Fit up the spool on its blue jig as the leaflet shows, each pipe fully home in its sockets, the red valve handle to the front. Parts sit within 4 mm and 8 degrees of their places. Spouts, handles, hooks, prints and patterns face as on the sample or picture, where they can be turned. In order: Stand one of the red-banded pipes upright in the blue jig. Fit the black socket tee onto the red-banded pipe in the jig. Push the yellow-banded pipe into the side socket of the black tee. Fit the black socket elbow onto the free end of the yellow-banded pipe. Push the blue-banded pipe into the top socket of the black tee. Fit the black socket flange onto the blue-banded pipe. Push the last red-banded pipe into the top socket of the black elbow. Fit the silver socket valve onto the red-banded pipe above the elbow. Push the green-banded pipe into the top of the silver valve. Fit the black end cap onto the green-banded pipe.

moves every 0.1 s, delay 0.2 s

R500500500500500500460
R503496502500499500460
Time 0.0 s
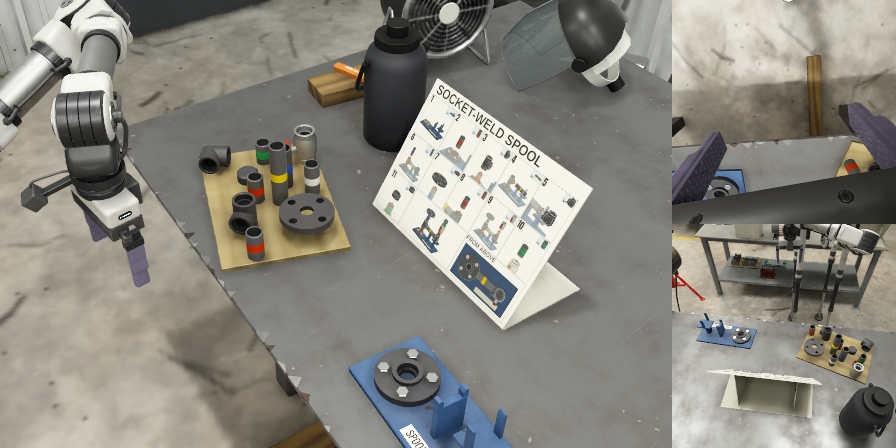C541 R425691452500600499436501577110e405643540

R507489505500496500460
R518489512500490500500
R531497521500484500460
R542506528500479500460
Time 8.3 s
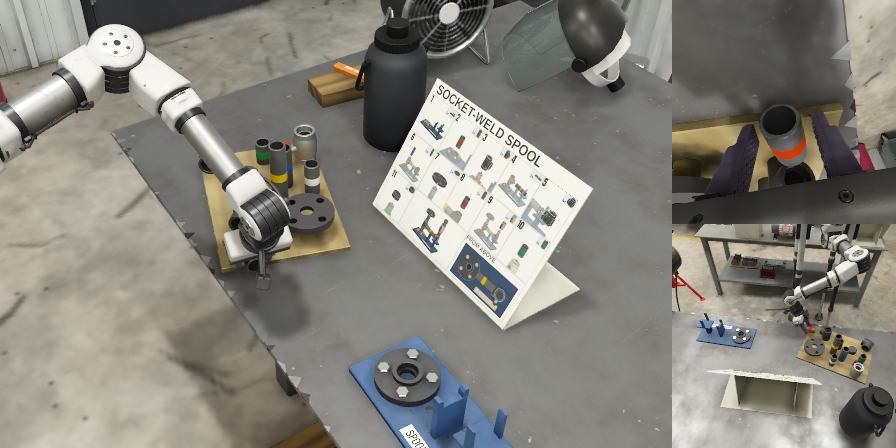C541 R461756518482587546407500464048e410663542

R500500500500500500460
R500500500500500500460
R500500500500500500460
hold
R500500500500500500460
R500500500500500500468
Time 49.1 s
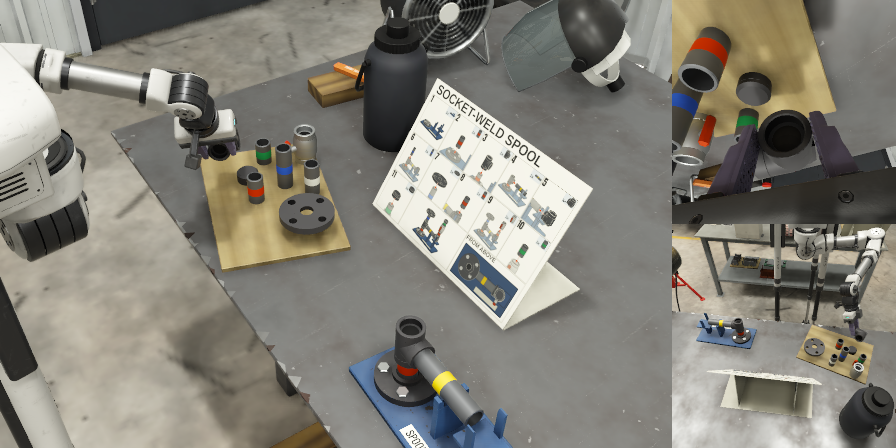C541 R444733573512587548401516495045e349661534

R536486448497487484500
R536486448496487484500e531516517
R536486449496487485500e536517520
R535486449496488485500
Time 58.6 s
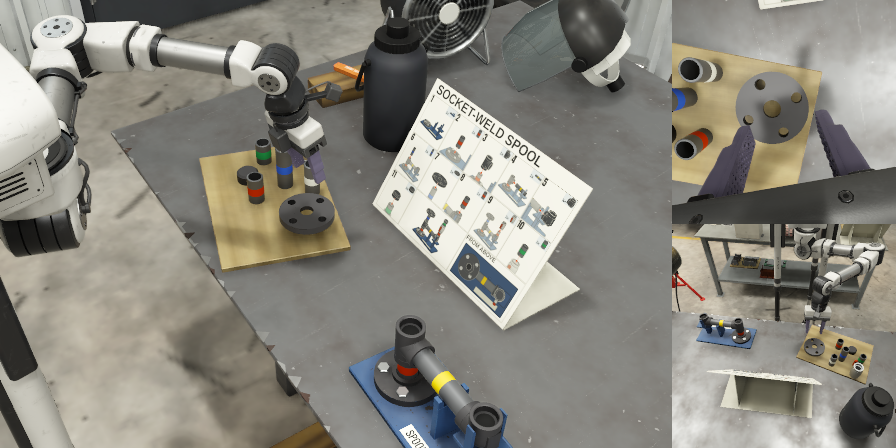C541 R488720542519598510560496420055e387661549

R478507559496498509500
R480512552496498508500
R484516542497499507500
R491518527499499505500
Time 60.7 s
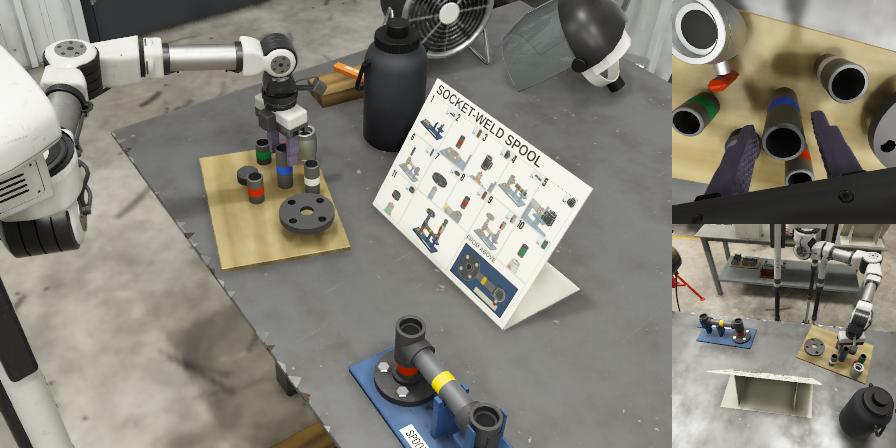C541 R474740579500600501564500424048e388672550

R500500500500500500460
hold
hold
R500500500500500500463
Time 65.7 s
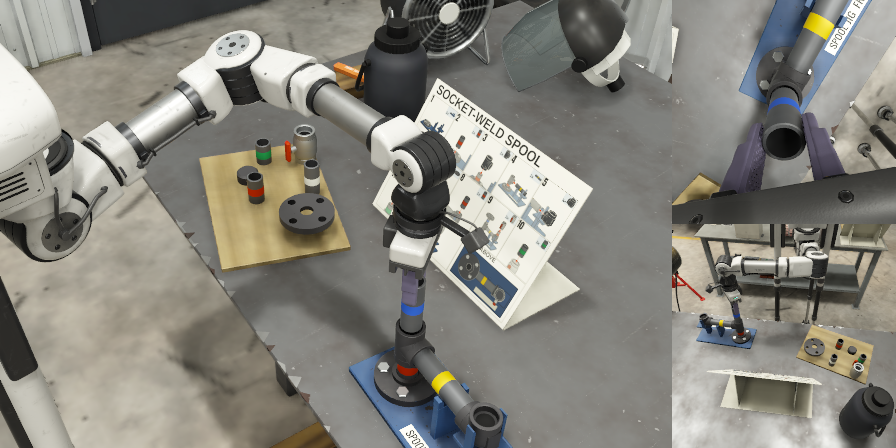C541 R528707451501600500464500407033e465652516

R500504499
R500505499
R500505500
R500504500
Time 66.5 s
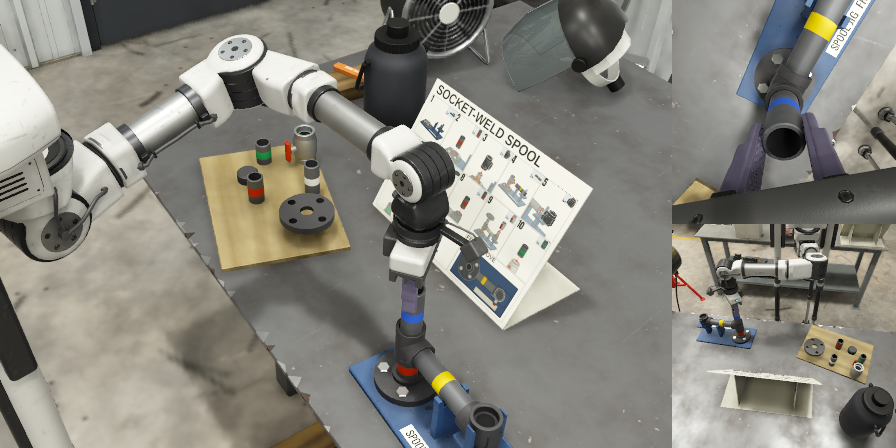C541 R529711450501600500464500407033e465654516

hold
hold
hold
R500500500500500500516
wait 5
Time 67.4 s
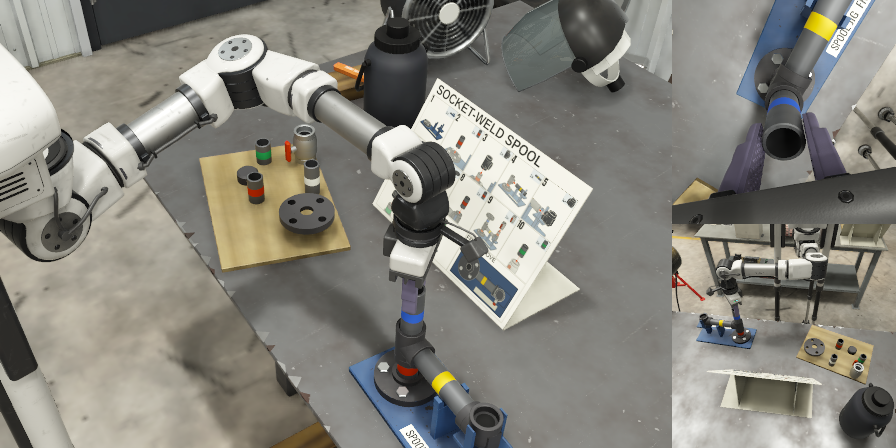C541 R529711450501600500464500407041e465654516

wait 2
R500492500500500500540
R499481501500500500540
R496469508500500500540
R491464518500499500540
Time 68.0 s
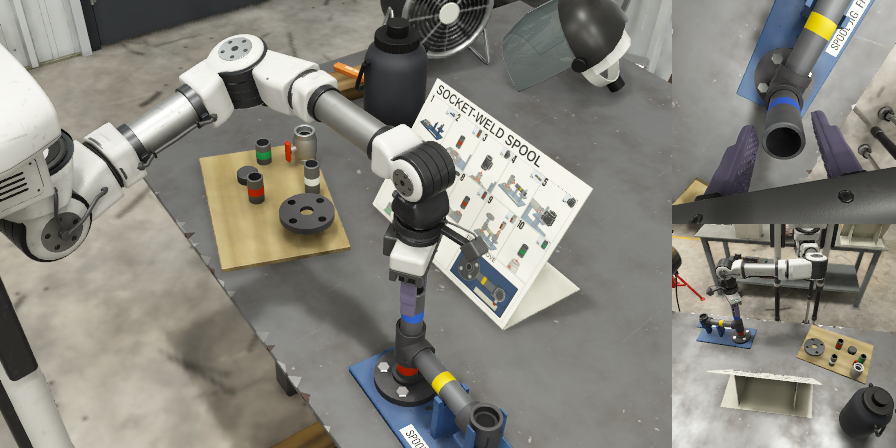C541 R529710450501600500464500407049e465653516

R484475535500499500540
R477490550500499500537
R473504558500498501500
R473513558500498501500
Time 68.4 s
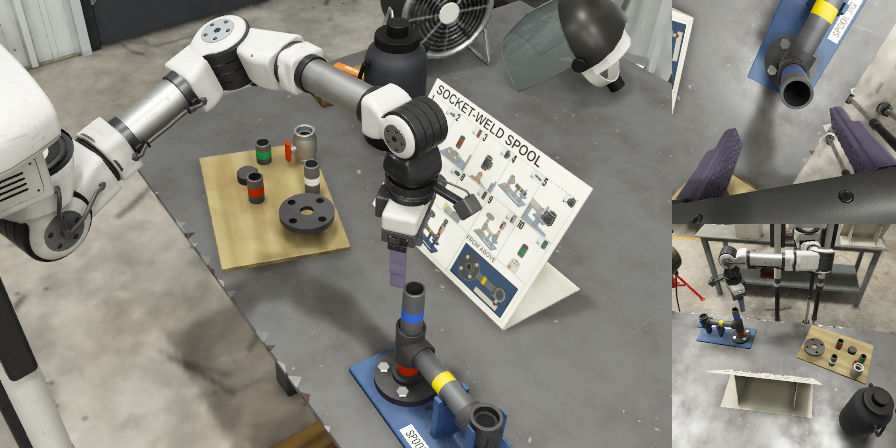C541 R525697459502600500465500406087e458647521

R474518556500498501500
R474519556
R474521556500499500500
R475522555500498500500
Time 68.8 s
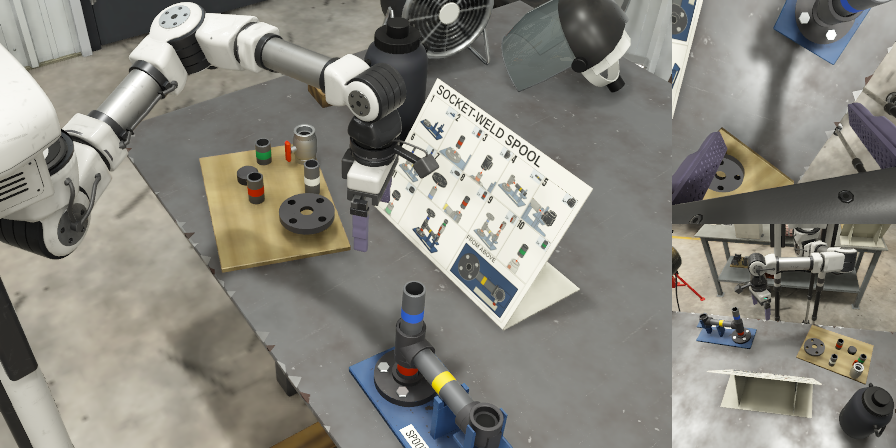C541 R513702484501600500468500405110e439650537

R475523555
R475524554501498501500e459518514
R475526554
R476528553500498500500
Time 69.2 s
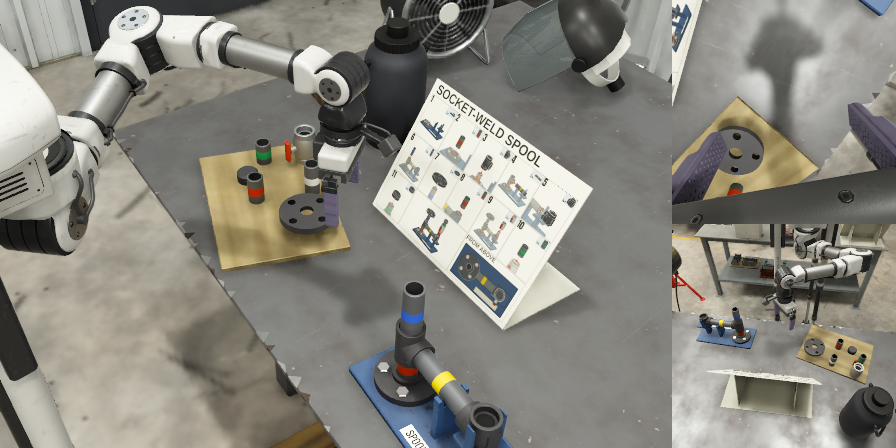C541 R504710505501600499469500405110e419657546

R477532550
R479536545500499500500
R484540535
R490540524501499500500
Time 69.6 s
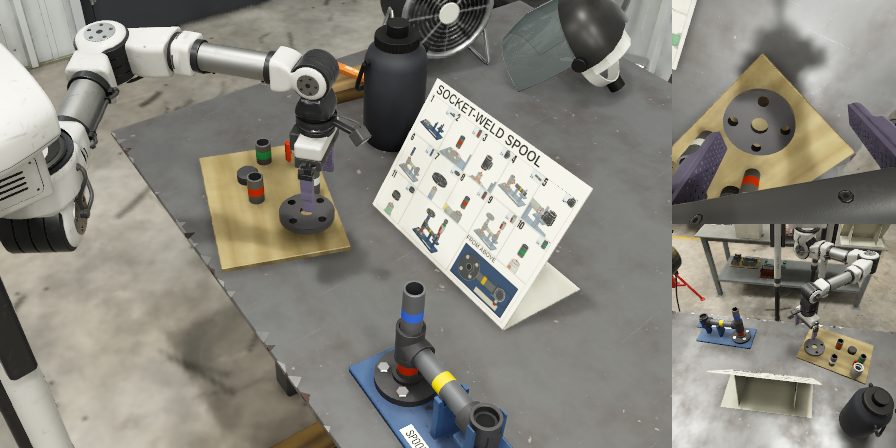C541 R492724532501600499472500404110e402665550

R495532512
R498522505
R499511501
R500504500
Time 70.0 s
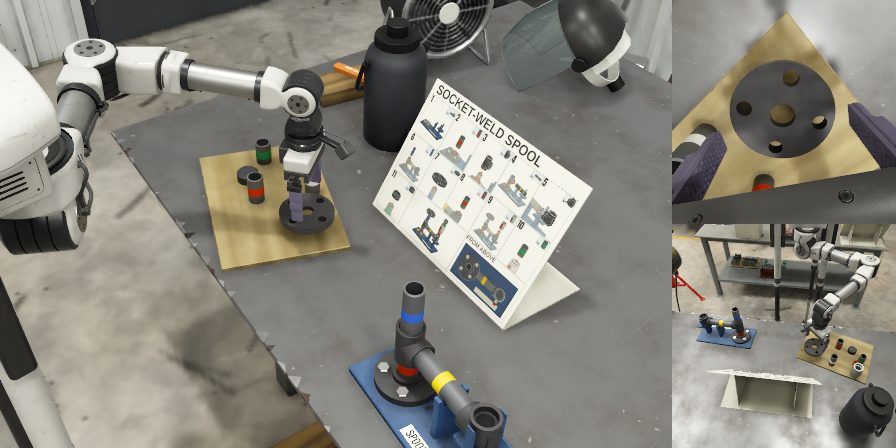C541 R487740543501600500473500404110e396673551

hold
hold
hold
R500502500
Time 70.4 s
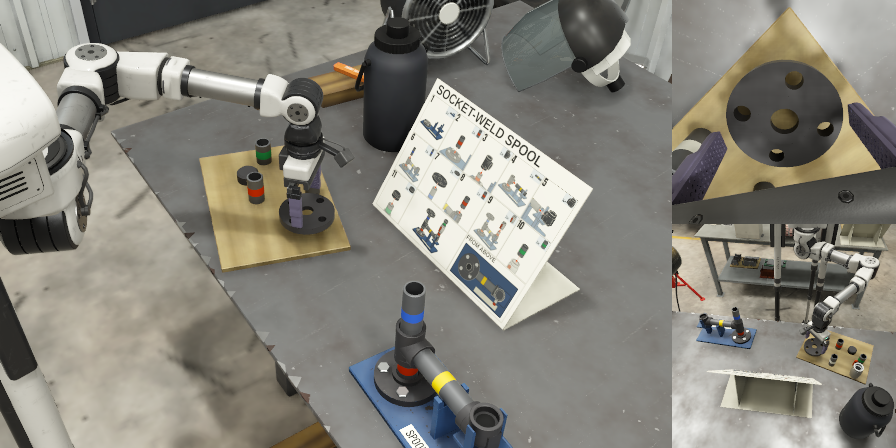C541 R486743543501600500473500404110e396675551

R500504499499500501500
R500505499
R500505500
R500506500
R500506500
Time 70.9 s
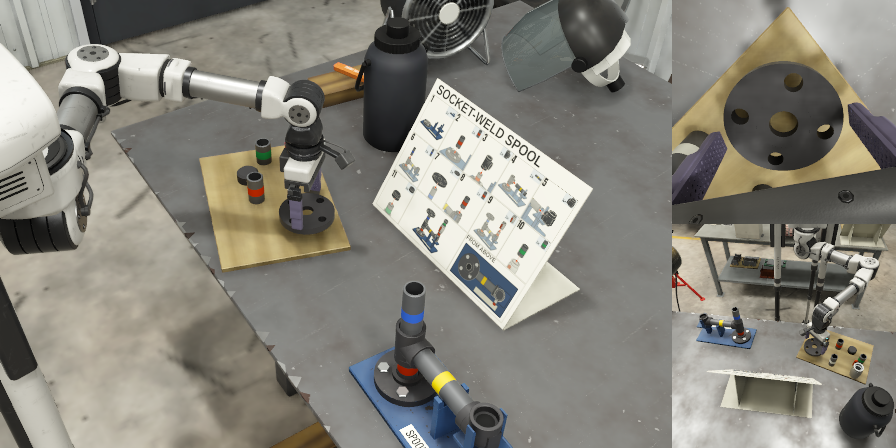C541 R486745543500600499473499404110e397675551

R500505500
R500505500
R500505500
R500506500
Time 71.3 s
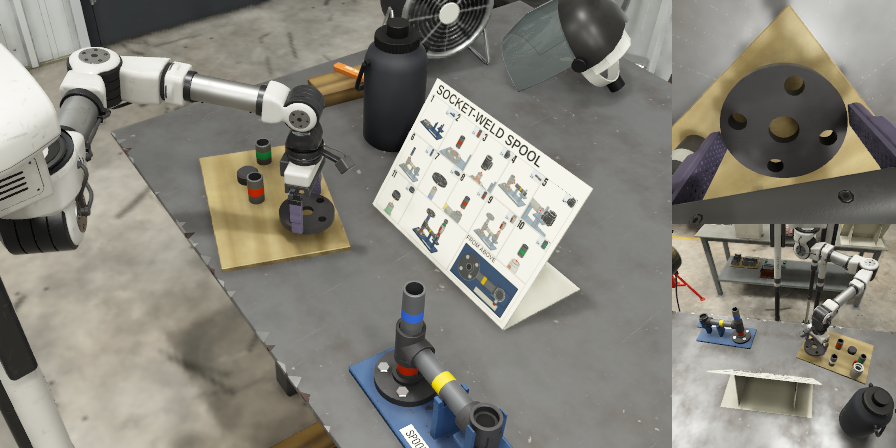C541 R486747543500600499473499404110e397677551

R500506500
R500505500
R500503500
hold
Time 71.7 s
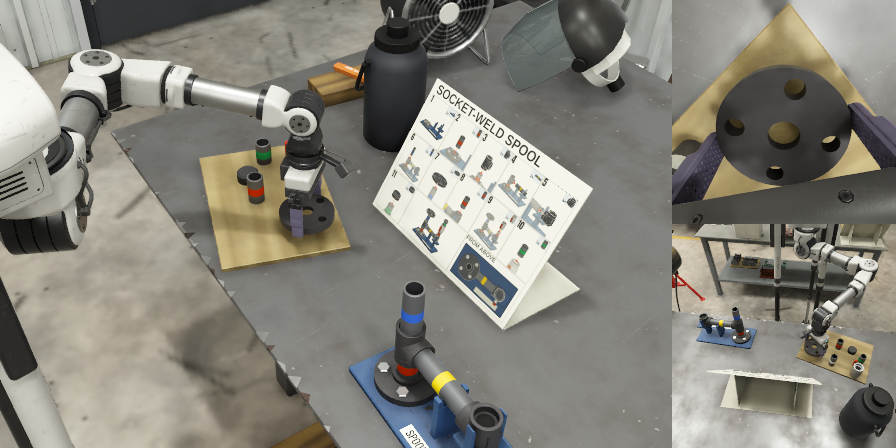C541 R486750543500600499473499404110e397678551

hold
hold
R500500500500499499460
R500500500500499500460
R500500500500500500460
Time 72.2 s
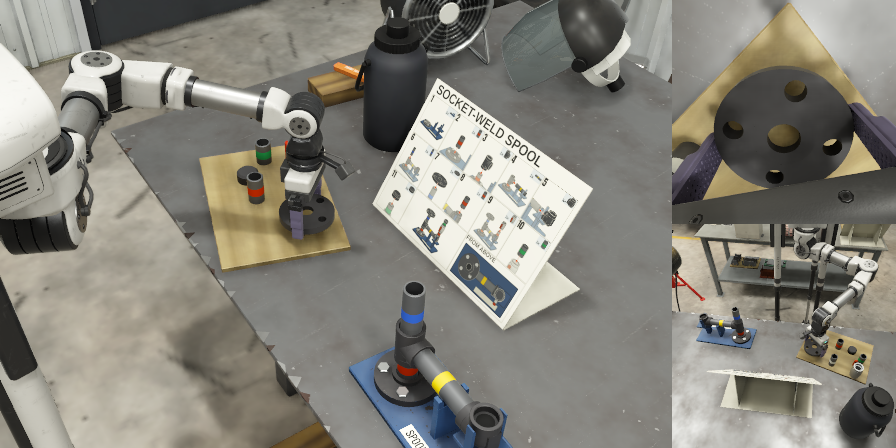C541 R486750543500600499473499404110e397678551

hold
hold
R500500500500500500490
R500500500500500500490
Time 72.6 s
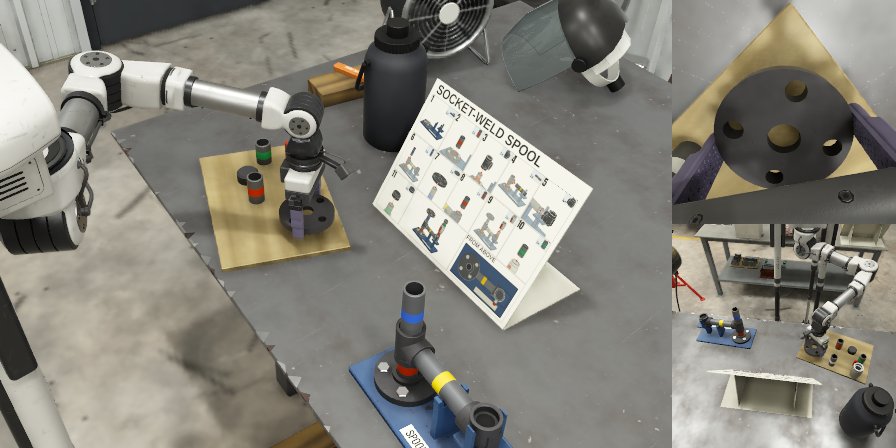C541 R486750543500600499474500403106e397678551

R500500500500500500490
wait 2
R500491500
R500481499
R502467496500502500500
R504455491500504500500
R510450481500507500500e510479499
R514452470500510500500
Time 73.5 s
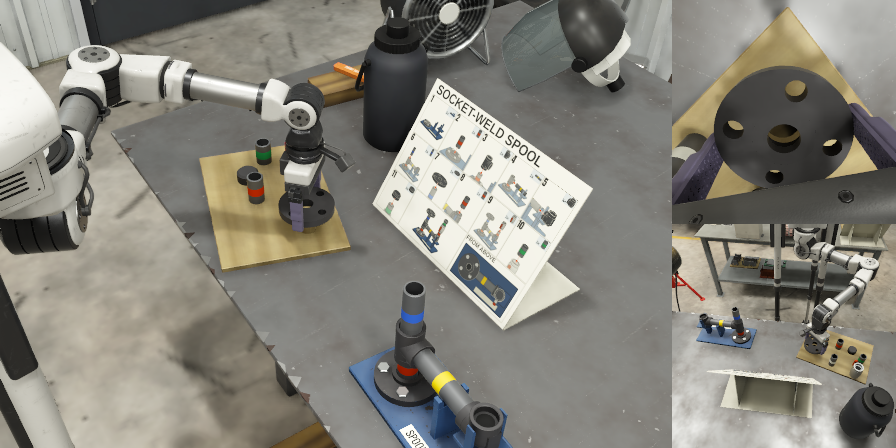C541 R487744542500600499473499404106e397675551

R518458461500514500500
R521463456500516499500
R522468453500516500500
R522470452500517500500
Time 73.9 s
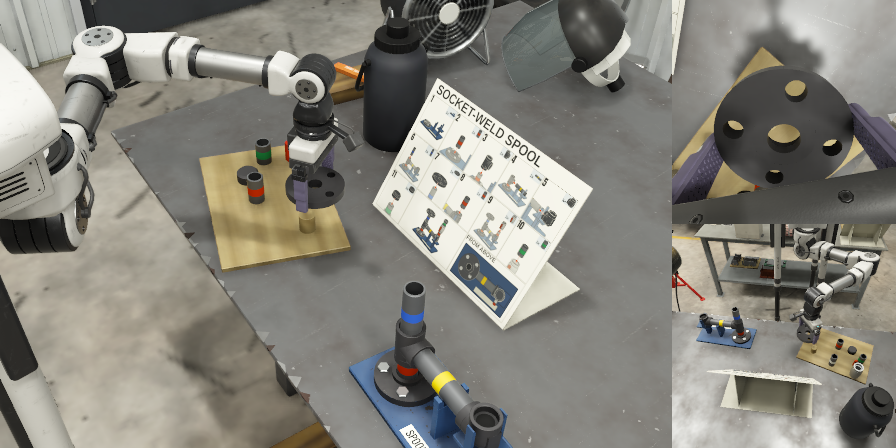C541 R492724530500600499459499409106e403666550

R522471451500518500500
R523472451500517499500
R523473451500517499500
R523473450500518500500
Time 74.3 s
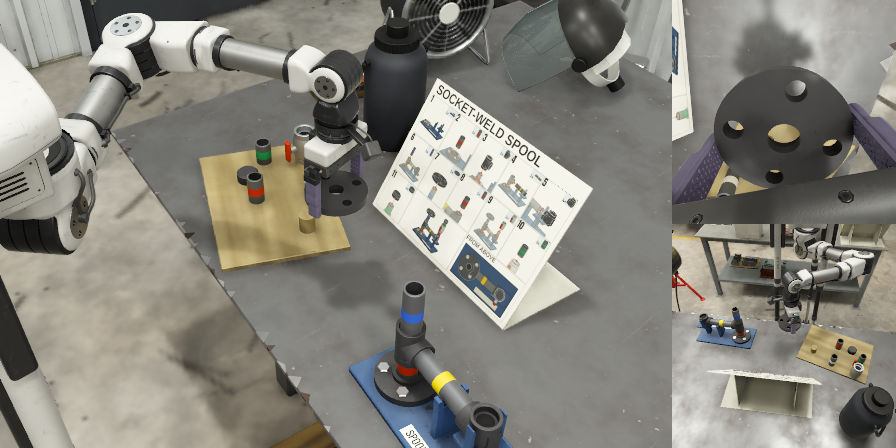C541 R502711509500600499436499423106e419659546

R524475450500518500500
R524476449500518500500
R523477449500518500500
R523479448500518499500
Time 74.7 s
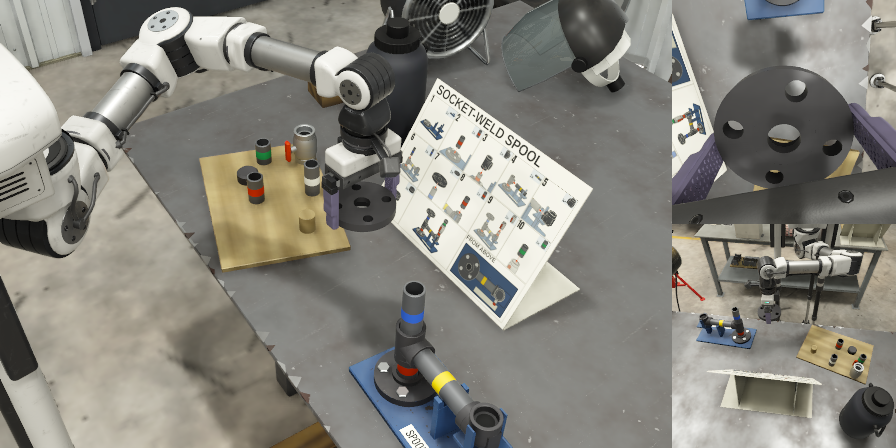C541 R512701487500600499418500443106e438653538

R524483448500518499500
R524491449500518500500
R519505459500515500500
R513518471500511499500
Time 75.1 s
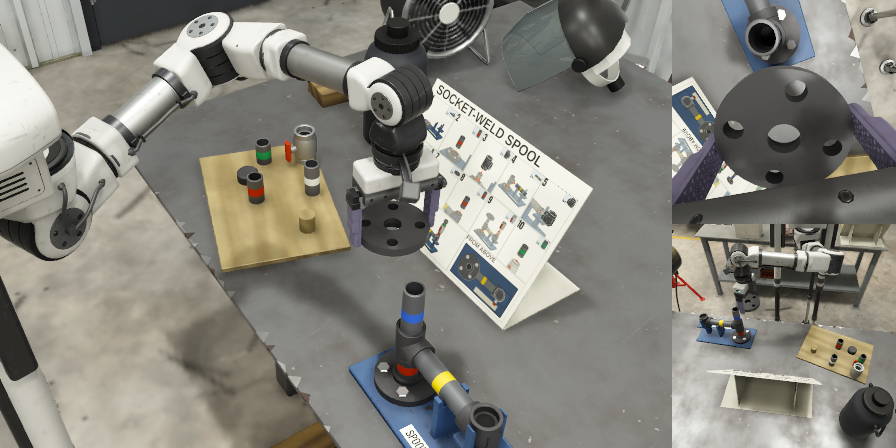C541 R522693464500600500405500467106e456649524

R507521485
R502517495499502500500
R500508500
hold
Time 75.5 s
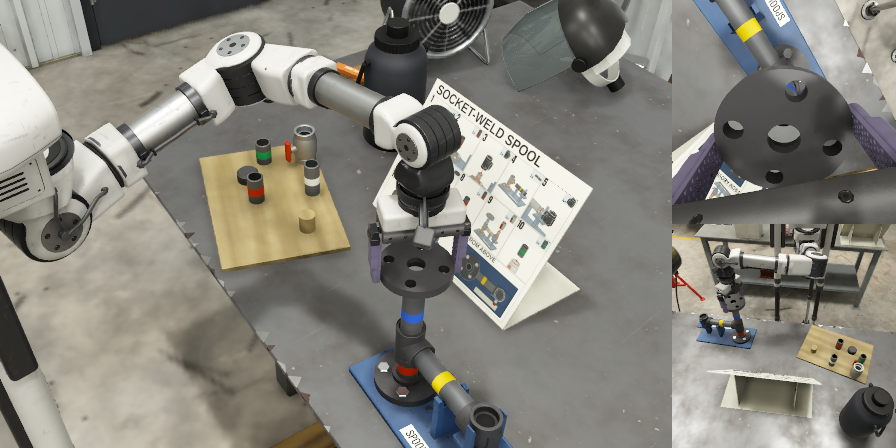C541 R529699450500600500401500484106e466652515

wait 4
R499497500
hold
hold
hold
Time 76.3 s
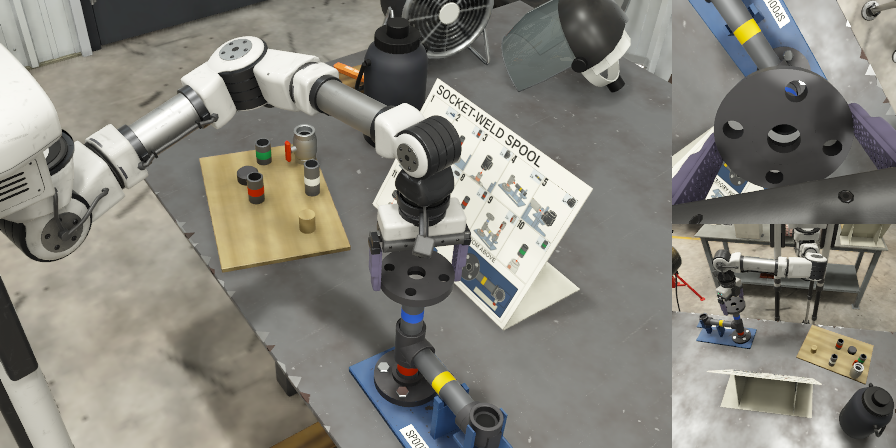C541 R529702450500600499401500485106e466654516

R499499500
R499501500
R500502500501499500500
R500501500
R499500500
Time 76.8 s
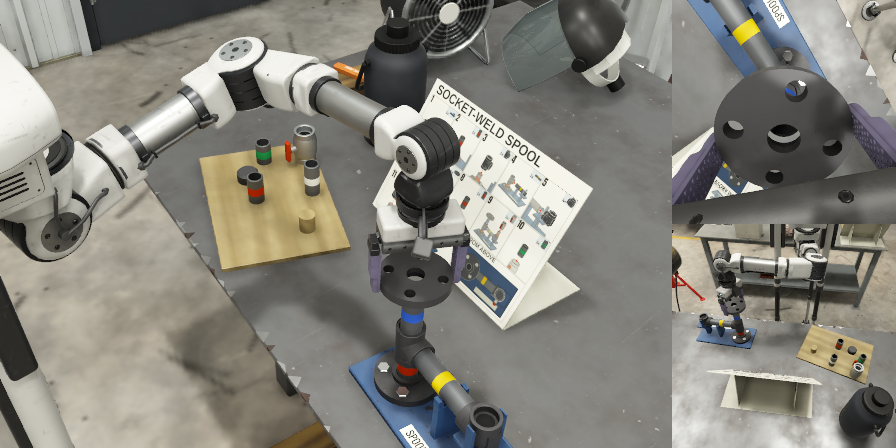C541 R529703450500600499401500484106e466654516

R499501500
R500502500
R500503500
R500503499
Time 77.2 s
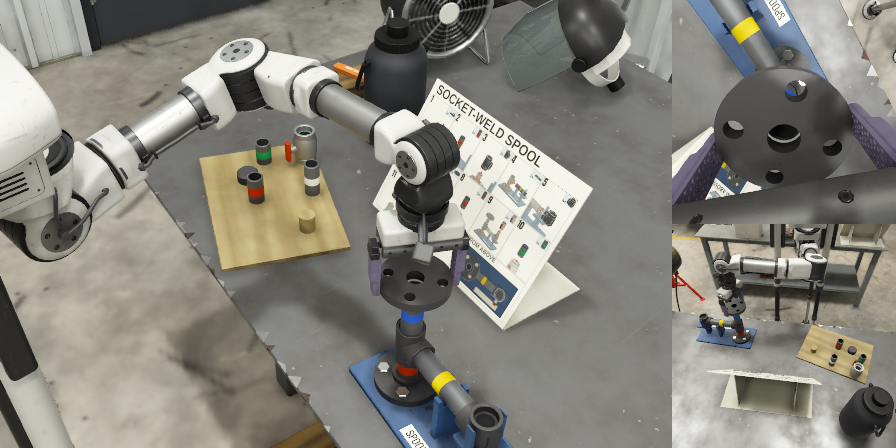C541 R529704451500600500401500484106e466655516

R499503499
R499503500
R500503500
R500502500
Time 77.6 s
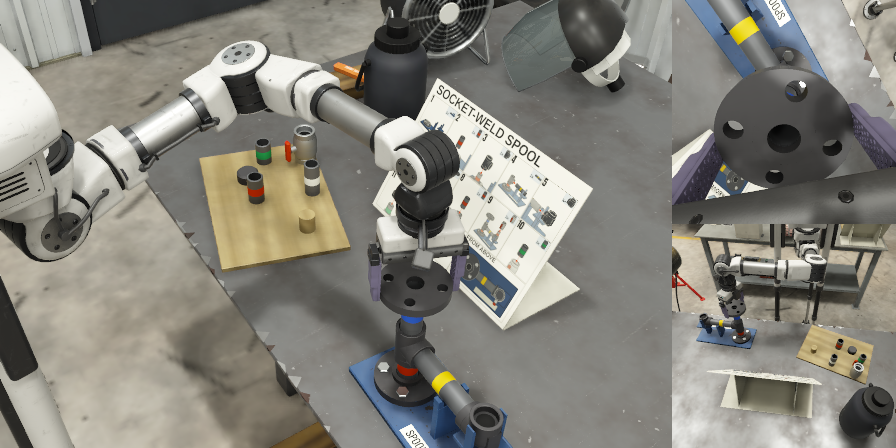C541 R529707450500600500401500484106e466656516

hold
hold
R500498500
hold
hold
hold
R500497500
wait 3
R499500500500500500510
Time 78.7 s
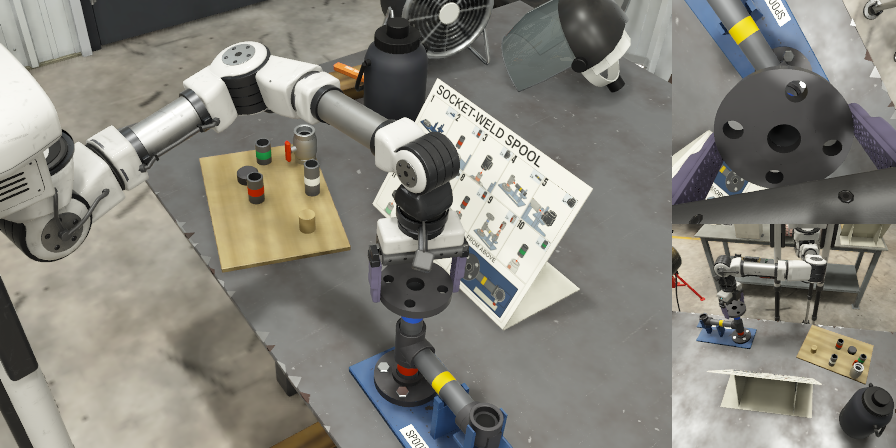C541 R529707450500600500401500484106e466656516

hold
hold
R500500500
hold
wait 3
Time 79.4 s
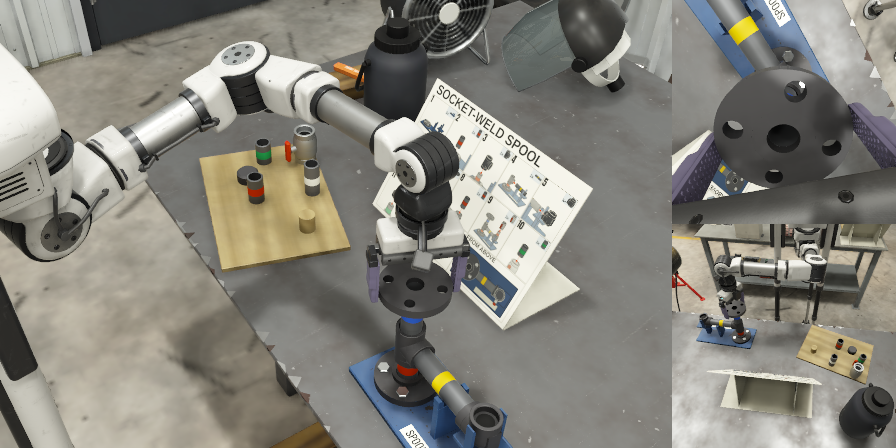C541 R529707450500600500401500484110e466656516

hold
hold
R501501500
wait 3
R500494500
R500489500
R499486499
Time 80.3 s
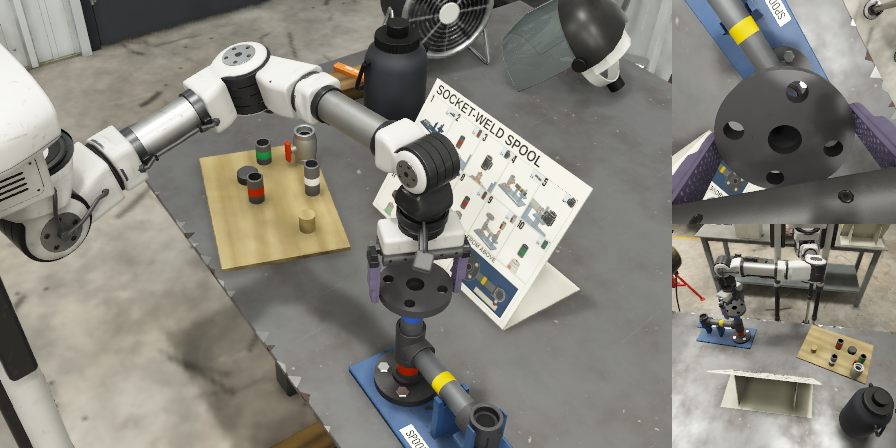C541 R529708450500600500401500484110e467656516

R500486499
R500490500
hold
hold
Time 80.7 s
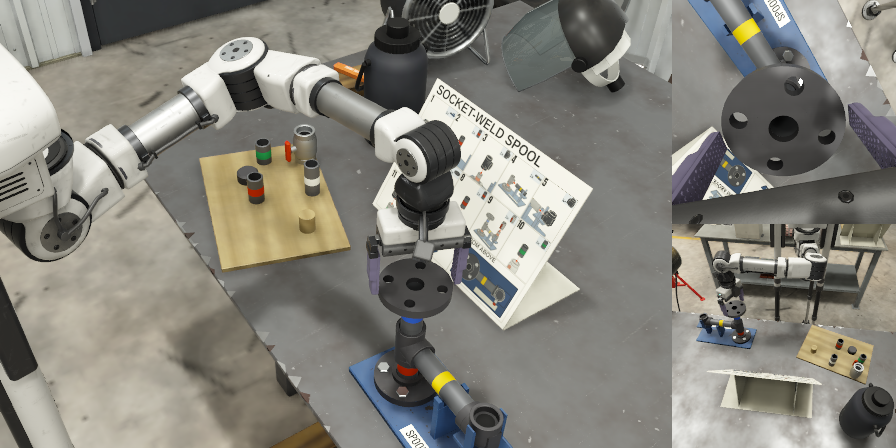C541 R529702450500600500401500484110e466654515

hold
R498493504500499500460
R494487510500498500460
R487487522500495500460
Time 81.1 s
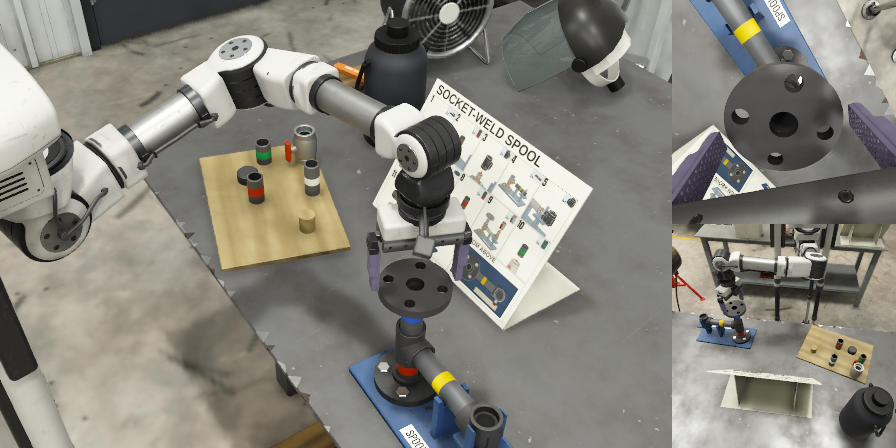C541 R529701450500600500401500484110e466653515

R480492534500493500500
R473499545500491500460
R469504550500489500468
R468508552500488500500
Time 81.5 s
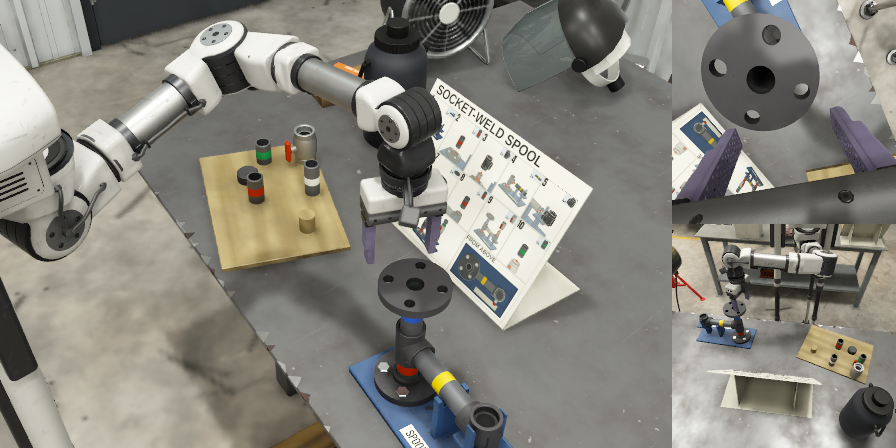C541 R522697462500600500403500476073e459651522

R469509553500488500500
R469510553500489501500
R468511552500489501500
R468511552500488501500
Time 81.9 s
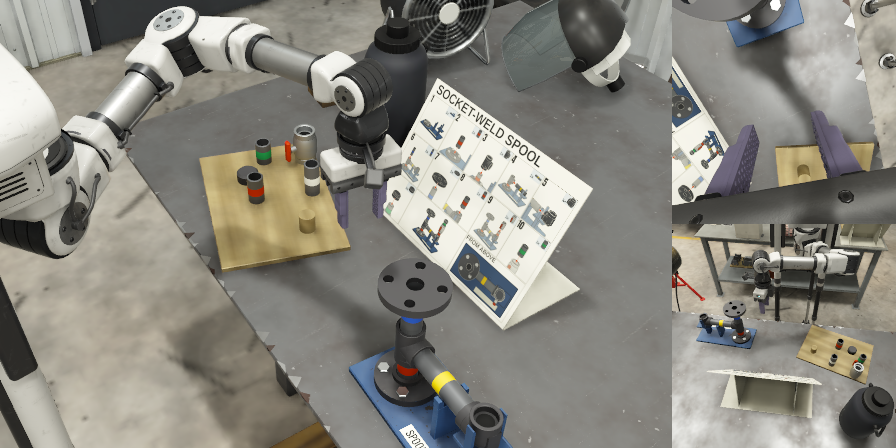C541 R508700485501600500409501459048e438652537

R469512552500488500500
R469513552500489500500
R469514551500489501500
R469515551501489501500e454514506
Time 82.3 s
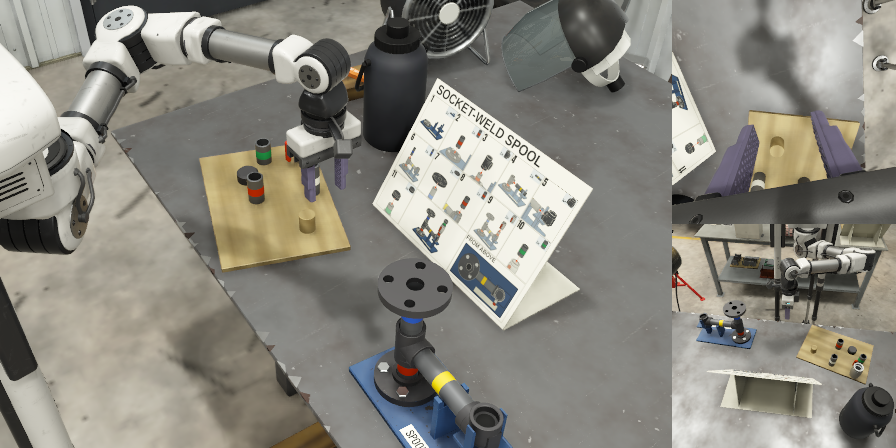C541 R495705508501600499418500443048e416656547

R469516551501489500500
R469516551500489500500
R469517551500489500500
R470518551500489500500
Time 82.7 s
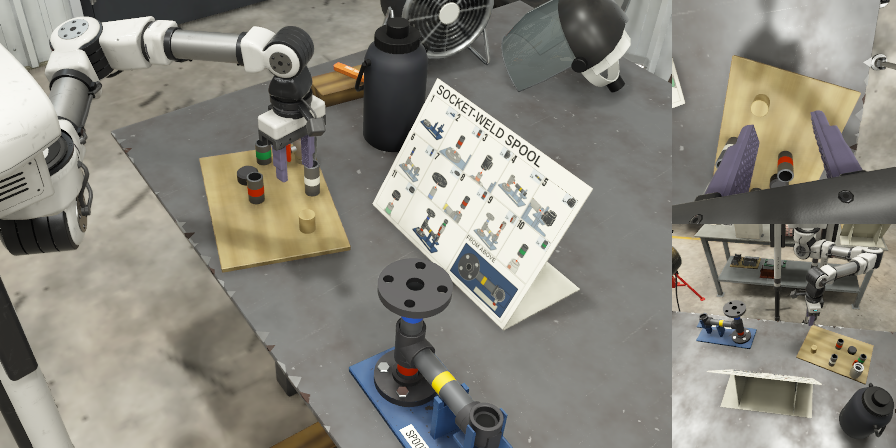C541 R481712531501600500428500430048e395662549

R470519550500489500500
R472524547501489500500
R474530543501490501500
R480534533500493501500
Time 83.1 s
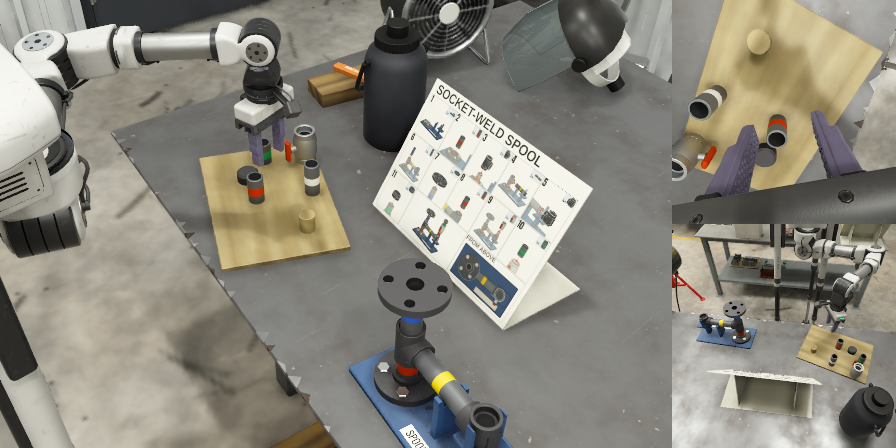C541 R468720553501600499441500419048e378667548

R487535522500495500500
R494530512
R498521504
R500511500
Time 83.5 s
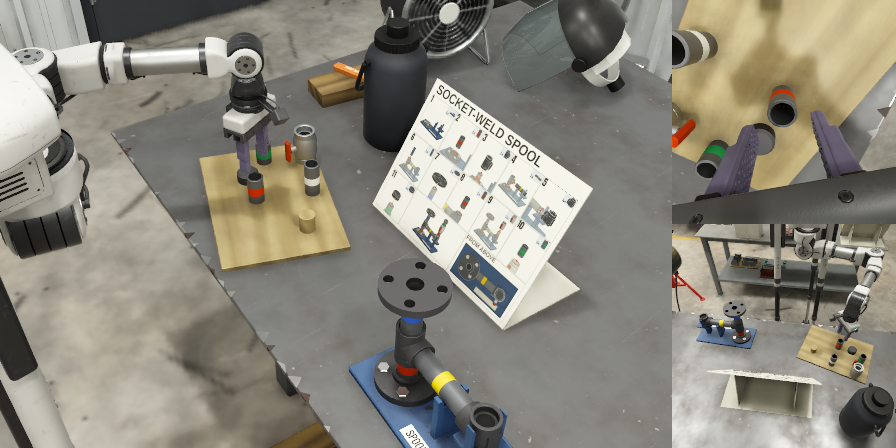C541 R460735566500600499450500414048e371674547

R500503500
hold
hold
hold
R500506500
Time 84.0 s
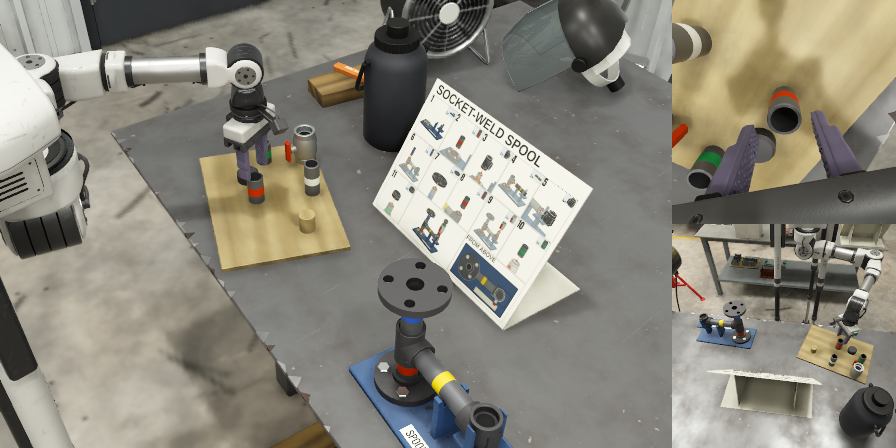C541 R460739566500600500450500414048e371677546

R500512499
R500516499500499499500
R500517500
R500515500500500500500
